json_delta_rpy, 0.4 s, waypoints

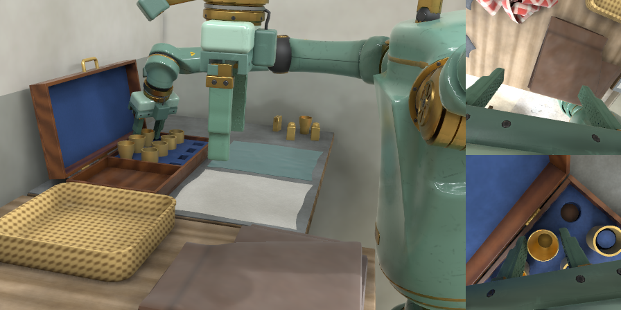R 702 -319 47, 28 -27 -92, -67 -74 1, 47. L 396 386 259, 0 0 -100, 0 -100 0, 110. Base. Camera 317 954 411, 12 -95 -29, -99 -14 5

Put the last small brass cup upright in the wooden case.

{"right": {"position": {"x": -4.9, "y": -0.7, "z": 25.0}, "rotation": {"roll": 0.4, "pitch": -0.1, "yaw": -0.1}}, "left": {"position": {"x": -0.3, "y": -0.1, "z": 0.0}}, "base": {"forward": -0.1, "left": 0.5, "turn_left": 0.0}}
